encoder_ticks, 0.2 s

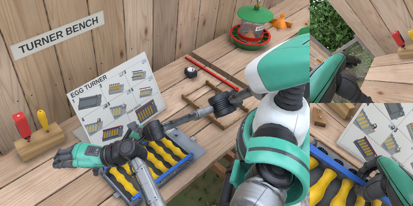R joints 38 8 -57 89 -3 -96 78, 498 -4 55, 2 -1 -100, 90 -43 2, 15, tips 15 32 124, 24 62 125, 7 63 126, -10 39 65, -22 39 59. L joints 102 78 -97 124 -144 61 -109, 536 303 321, 42 8 -90, -89 -15 -43, 96, tips 15 12 123, 21 -106 124, 4 -106 125, -13 -107 122, -28 -104 102. Torso joints 356. Base. Camera 127 743 1123, 26 -67 -70, -93 -37 1
2484,2140,1397,3057,2014,961,2932,15,15,32,124,24,62,125,7,63,126,-10,39,65,-22,39,59,3209,2933,947,3455,415,2744,805,96,15,12,123,21,-106,124,4,-106,125,-13,-107,122,-28,-104,102,356,0,0,2048

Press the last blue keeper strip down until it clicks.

2485,2140,1397,3057,2015,960,2931,12,15,34,124,24,59,125,7,59,125,-10,41,66,-21,39,59,3209,2933,947,3455,415,2744,805,96,15,12,123,21,-106,124,4,-106,125,-13,-107,122,-28,-104,102,356,0,0,2048
